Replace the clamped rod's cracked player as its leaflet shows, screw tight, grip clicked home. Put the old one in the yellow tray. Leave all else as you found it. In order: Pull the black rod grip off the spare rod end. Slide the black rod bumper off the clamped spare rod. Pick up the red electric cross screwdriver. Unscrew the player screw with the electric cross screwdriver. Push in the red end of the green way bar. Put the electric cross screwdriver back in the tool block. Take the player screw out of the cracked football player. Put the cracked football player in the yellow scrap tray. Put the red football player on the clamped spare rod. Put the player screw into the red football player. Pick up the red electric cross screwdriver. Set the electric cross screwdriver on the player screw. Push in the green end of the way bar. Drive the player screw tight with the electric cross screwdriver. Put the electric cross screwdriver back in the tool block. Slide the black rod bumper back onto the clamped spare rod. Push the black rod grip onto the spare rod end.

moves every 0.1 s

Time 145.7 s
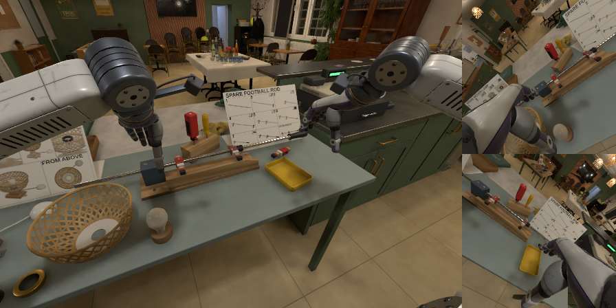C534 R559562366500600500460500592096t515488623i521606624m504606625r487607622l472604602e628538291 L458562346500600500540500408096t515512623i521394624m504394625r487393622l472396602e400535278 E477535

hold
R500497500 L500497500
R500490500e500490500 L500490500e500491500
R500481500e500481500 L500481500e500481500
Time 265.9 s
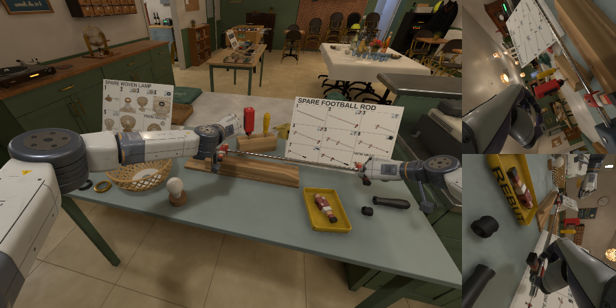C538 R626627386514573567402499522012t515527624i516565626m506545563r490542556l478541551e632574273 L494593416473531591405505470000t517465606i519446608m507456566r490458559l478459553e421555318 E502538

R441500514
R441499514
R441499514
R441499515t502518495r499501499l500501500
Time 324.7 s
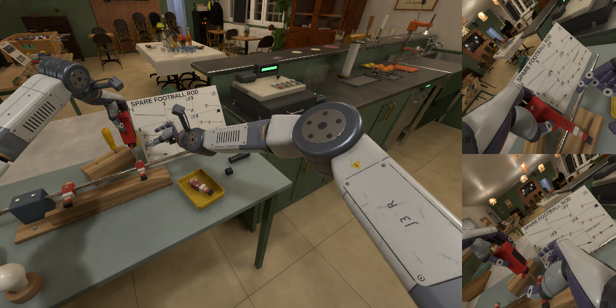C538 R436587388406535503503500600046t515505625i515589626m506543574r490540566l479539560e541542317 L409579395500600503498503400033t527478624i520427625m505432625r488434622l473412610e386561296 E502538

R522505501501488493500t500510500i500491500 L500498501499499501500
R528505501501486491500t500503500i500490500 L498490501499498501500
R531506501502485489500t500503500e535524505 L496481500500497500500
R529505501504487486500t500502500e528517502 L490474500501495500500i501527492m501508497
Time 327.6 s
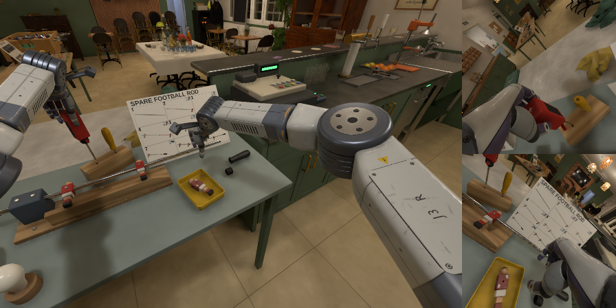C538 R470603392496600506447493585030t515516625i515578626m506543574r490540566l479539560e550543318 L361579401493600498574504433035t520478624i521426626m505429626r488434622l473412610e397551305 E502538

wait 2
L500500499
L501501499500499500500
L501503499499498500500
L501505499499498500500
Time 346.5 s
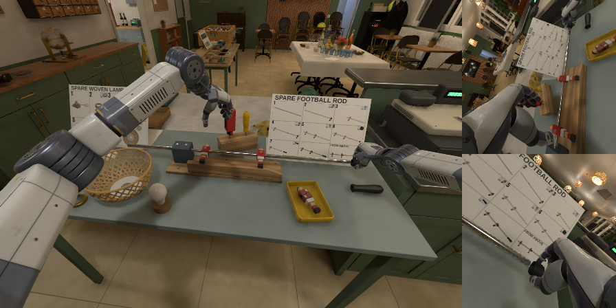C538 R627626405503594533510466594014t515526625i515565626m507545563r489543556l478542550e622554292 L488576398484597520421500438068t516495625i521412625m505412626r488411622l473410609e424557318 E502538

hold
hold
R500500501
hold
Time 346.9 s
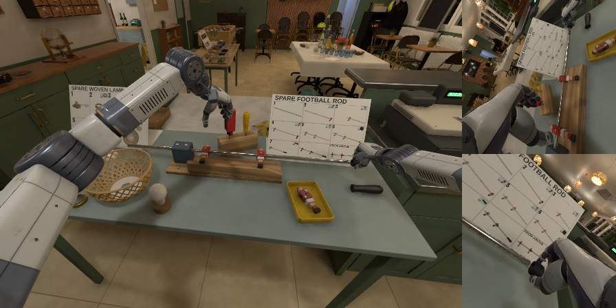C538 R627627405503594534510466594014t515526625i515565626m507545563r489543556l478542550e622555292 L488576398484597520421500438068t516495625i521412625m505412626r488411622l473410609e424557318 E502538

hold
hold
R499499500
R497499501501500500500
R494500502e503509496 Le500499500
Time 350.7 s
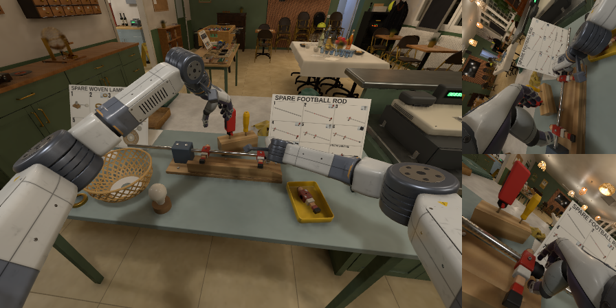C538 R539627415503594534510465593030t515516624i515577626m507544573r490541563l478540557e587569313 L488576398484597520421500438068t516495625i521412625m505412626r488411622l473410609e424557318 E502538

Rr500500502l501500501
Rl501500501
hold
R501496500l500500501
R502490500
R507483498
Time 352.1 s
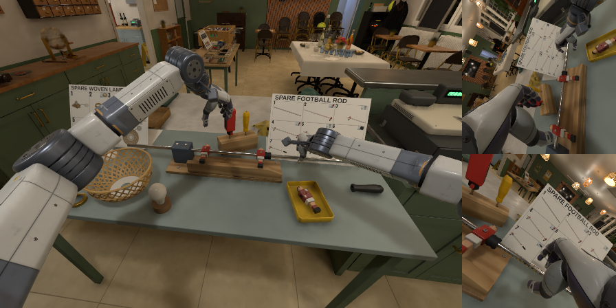C538 R568617404502597526510474596029t515516624i515577626m507544574r490541566l478539559e613560300 L488576398484597520421500438068t516495625i521412625m505412626r488411622l473410609e424556318 E502538

R559499478494500501500e531489471
R559500477494499501500
R560500477494500501500
R560501477494500500500
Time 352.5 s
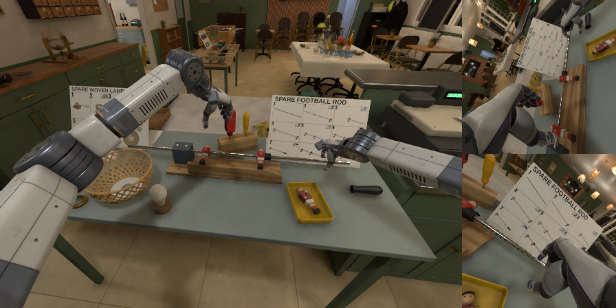C538 R593618395502598518510482598029t515516624i515577626m507544574r490541566l478539559e625558288 L488577398484597520421500438068t516495625i521412625m505412626r488411622l473410609e424557318 E502538

R559500478494500501500
R556499479494500501500
R551499481495500501500e514495479
R540499484496500500500
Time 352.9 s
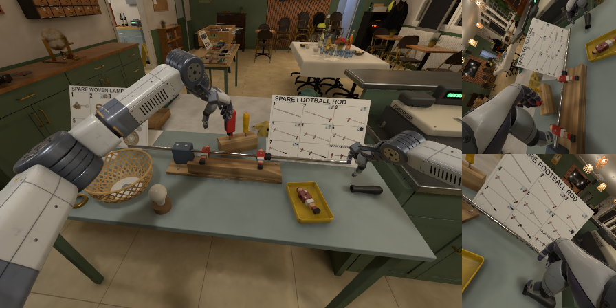C538 R612618387501599511510489599029t515516624i515577626m507544574r490541566l478539559e632556279 L488577398484597520421500438068t516495625i521412625m505412626r488411622l473410609e424557318 E502538

R528500489497500500500
R516500494
hold
hold
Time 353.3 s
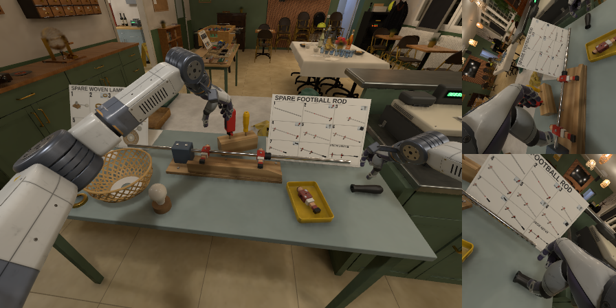C538 R623617384501600508510492599029t515516624i515577626m507544574r490541566l478539559e634555276 L488576398484597520421500438068t516495625i521412625m505412626r488411622l473410609e424557318 E502538

hold
hold
Rt500497500i501505500m499500504
Rt500489501i503514501m499505522
Rt500479501i505519501m498528544
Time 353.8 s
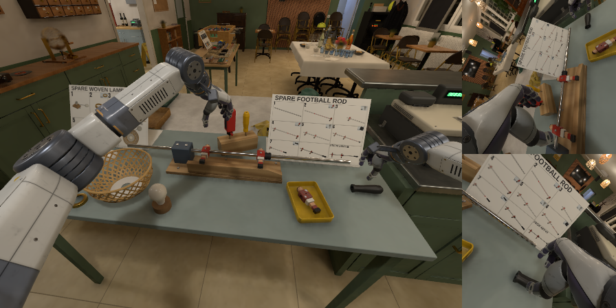C538 R623617384501600508510492599042t515509625i517587627m506545589r490541566l478539559e634555276 L488576398484597520421500438068t516495625i521412625m505412626r488411622l473410609e424557318 E502538

Rt500476499i506523498m499551544
Rt500483498i506515498m500554527
Rm503534507
Rt500497499m502517500
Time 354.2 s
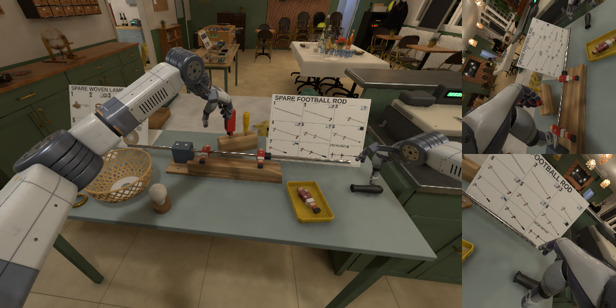C538 R623617384501600508510492599096t515489623i523604625m506601626r490541566l478539559e634555276 L488576398484597520421500438068t516495625i521412625m505412626r488411622l473410609e424557318 E502538

hold
hold
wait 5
Rt500502501i500499500m500499500
R502504499t500517502i500488501m500488500
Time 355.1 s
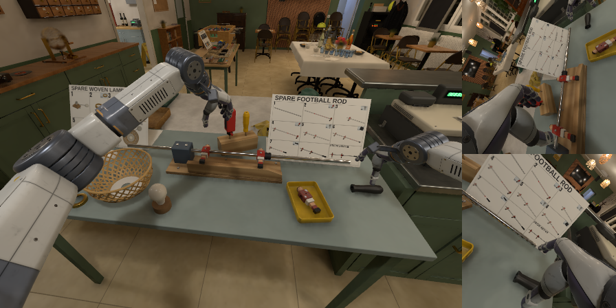C538 R623617384501600508510492599096t515488623i524604625m506606626r490541566l478539559e634555276 L488576398484597520421500438068t516495625i521412625m505412626r488411622l473410609e424557318 E502538

R505509499t500516501i500489500
R509517499499500500500t500512501m500489500
R512523499i500493499m500488500
R513528499i500489500m500488500
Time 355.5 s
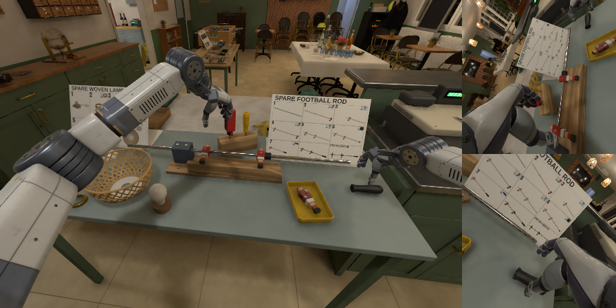C538 R625623383501600507510493599071t515505627i523590625m506591626r490541566l478539559e633557276 L488576398484597520421500438068t516495625i521412625m505412626r488411622l473410609e424557318 E502538

R514528499t500500498i500488500m500488500
R511522499t500506499i500495500m500495500
R508515499t500508499i500495500m500495500
R504507500t500509500m500496500
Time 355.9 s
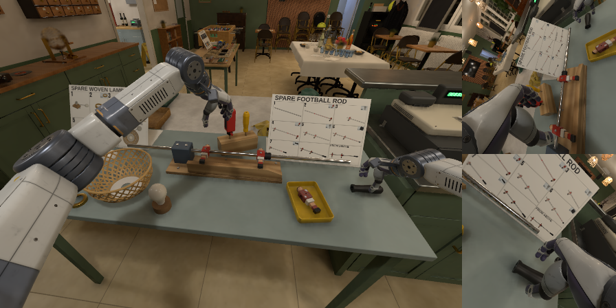C538 R630632383501600507510493599056t515509625i523580626m506580626r490541566l478539559e632561277 L488576398484597520421500438068t516495625i521412625m505412626r488411622l473410609e424557318 E502538

Rt500501500i500498500m500497500
R500500500t500505500i500495500m500495499r500500499l501500499
Rt500501500i500499500m500499500r500499500l501500500
Rt500507499i500497499m500497499r500500499l501500499
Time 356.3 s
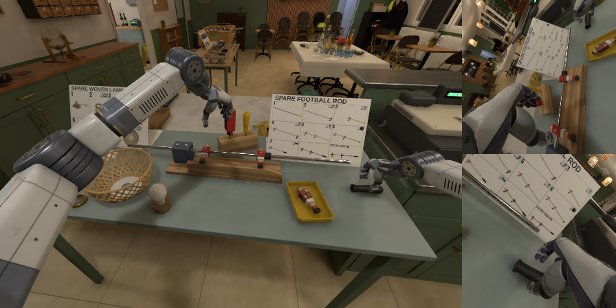C538 R630632383501600507510493599046t515514625i523575626m506575625r490541565l479539559e632561277 L488576398484597520421500438068t516495625i521412625m505412626r488411622l473410609e424557318 E502538

Rt500503500i500502500m500502500r500500501l500500501
Rt500502500
hold
hold
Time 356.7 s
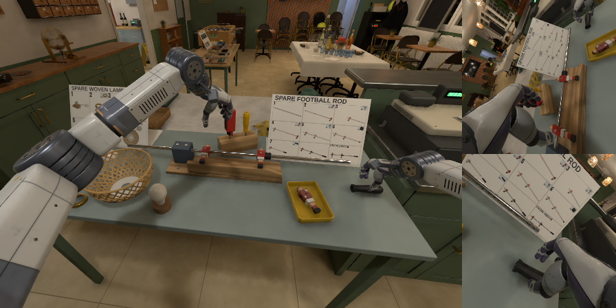C538 R630632383501600507510493599045t515517624i523577626m506577625r490541566l479539560e632561277 L488576398484597520421500438068t516495625i521412625m505412626r488411622l473410609e424557318 E502538

R500505500
R501510501
R501518501e496504507
R501521501
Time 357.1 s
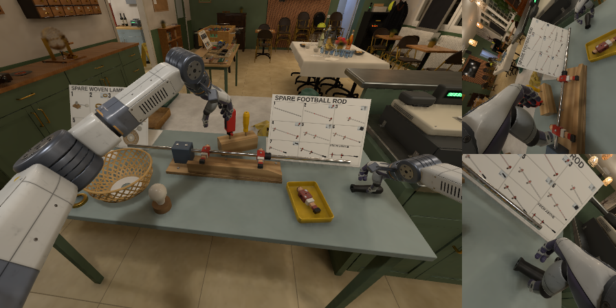C538 R630637383501600507510493599045t515517624i523577626m506577625r490541566l479539560e632562278 L488576398484597520421500438068t516495625i521412625m505412626r488411622l473410609e424557318 E502538

R500520500
R500514500
R499506500
R500502500
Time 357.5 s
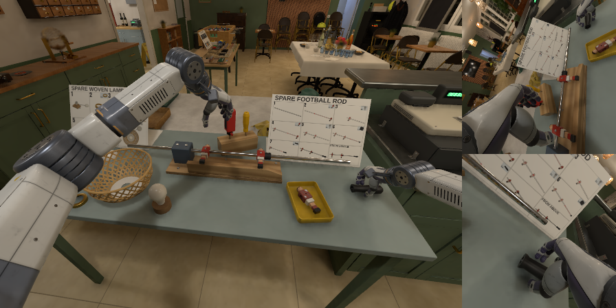C538 R630642383501600507510493599045t515517624i523577626m506577625r490541566l479539560e630564280 L488576398484597520421500438068t516495625i521412625m505412626r488411622l473410609e424557318 E502538

hold
Rt500505500i500495500m500495500
hold
Rt500505500i500495500m500495500
Rt500504500i500495500m500495500
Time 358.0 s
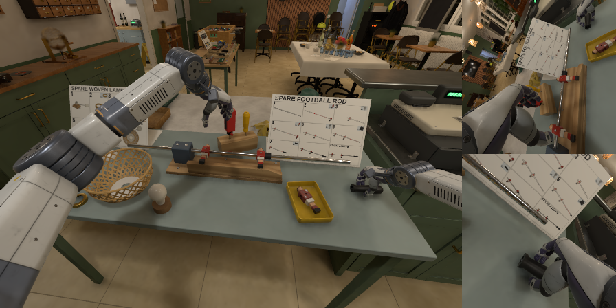C538 R630642383501600507510493599037t515521624i523572626m506573625r490541566l479539560e631564280 L488576398484597520421500438068t516495625i521412625m505412626r488411622l473410609e424557318 E502538

Rt500504500i500495500m500495500
Rt500504500i500494500m500495500
Rt500504500i500494500m500495500
Rt500505500i500494500m500495500
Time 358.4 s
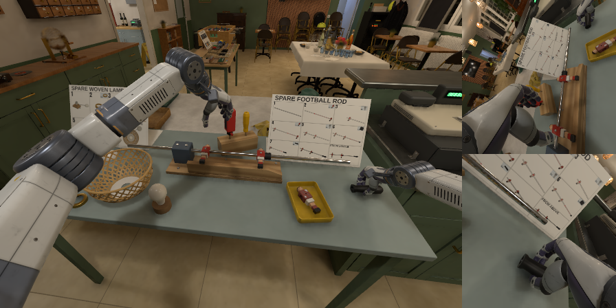C538 R630642383501600507510493599026t515525625i524566626m506567625r490541566l479539560e631564280 L488576398484597520421500438068t516495625i521412625m505412626r488411622l473410609e424557318 E502538

Rt500501500i500498500m500499500
Rt501517495i499492497m500494497r500500498l500500498
Rt503532488i498485494m499487494r500500497
Rt505542481i497479492m499482491l501500497
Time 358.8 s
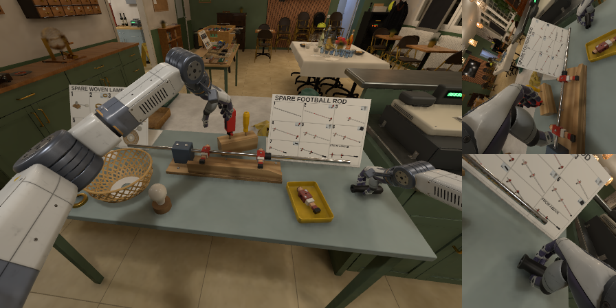C538 R630642383501600507510493599023t515527624i524564625m506565625r490541565l478539558e631564280 L488576398484597520421500438068t516495625i521412625m505412626r488411622l473410609e424557318 E502538

Rt505540482i497479492r500500497
Rt505540481i497478491m499480491r500500497l501501497
hold
Rr500500497l500500498
Rl500500498
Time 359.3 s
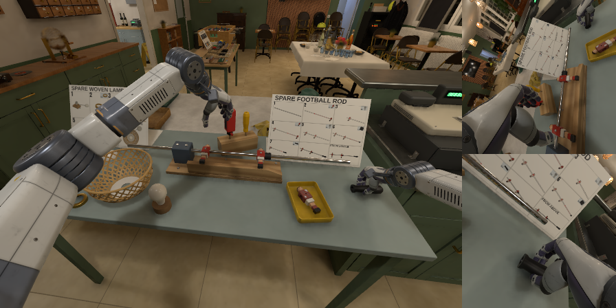C538 R630642383501600507510493599022t515528624i525564625m506565625r490540561l479540555e631564280 L488576398484597520421500438068t516495625i521412625m505412626r488411622l473410609e424557318 E502538

Rr500501497l500500498
R500498500
R500495500r500501498l500501498
R501489501502500500500
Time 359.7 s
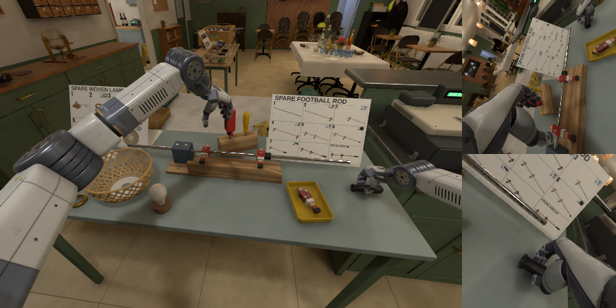C538 R630641383501600507510493599022t515528624i525564625m506565625r490541558l478541552e631564279 L488576398484597520421500438068t516495625i521412625m505412626r488411622l473410609e424557318 E502538

R503483503504500501500r500501498
R505478506508501501500
R507475510511501501500
R508477516513501501500
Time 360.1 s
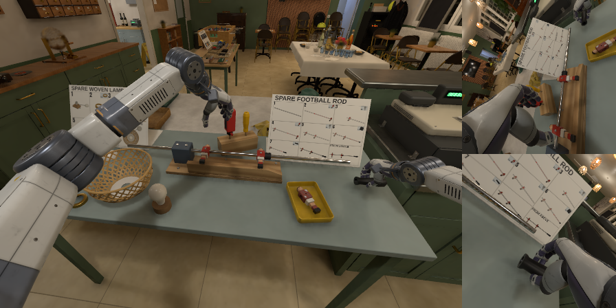C538 R632632386500598518511482598022t515528624i525564625m506565625r490542556l478541551e632562277 L488576398484597520421500438068t516495625i521412625m505412626r488411622l473410609e424557318 E502538

R509481522513501501500
R508488527511501501500
R506492532508501501500
R503496532506500500500
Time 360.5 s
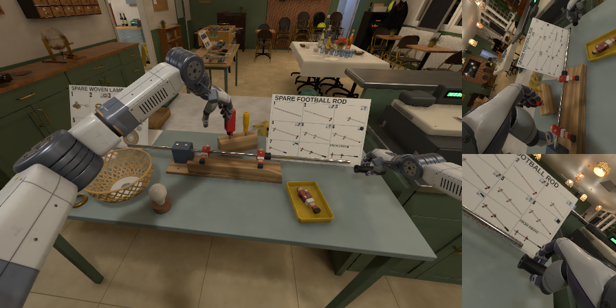C538 R635628398498595531512470595022t515528624i525564625m506565625r490542556l478541551e630564280 L488576398484597520421500438068t516495625i521412625m505412626r488411622l473410609e424557318 E502538

R502497528504500500500
R501498520503500500500
R500498512502501500500
R499499506
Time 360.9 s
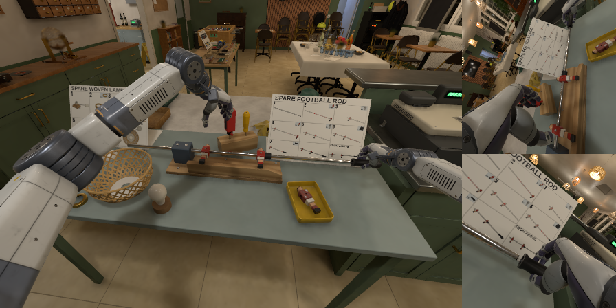C538 R635627405498594534513467593022t515528624i525564625m506565625r490542556l478541551e625568287 L488576398484597520421500438068t516495625i521412625m505412626r488411622l473410609e424557318 E502538

hold
hold
R500500500
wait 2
R498500499500500499500
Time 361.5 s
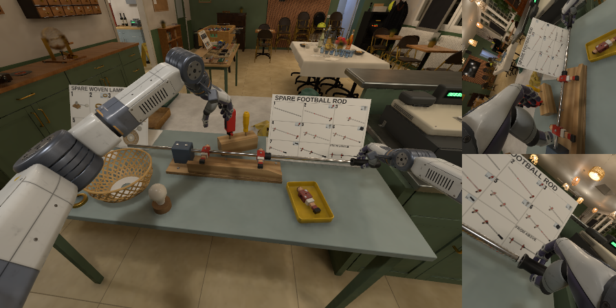C538 R635627405498594534513466593022t515528624i525564625m506565625r490542556l478541551e624568287 L488576398484597520421500438068t516495625i521412625m505412626r488411622l473410609e424557318 E502538

R495501499e501494500
R492500500501499498500e501491500
R489500501
R485500501
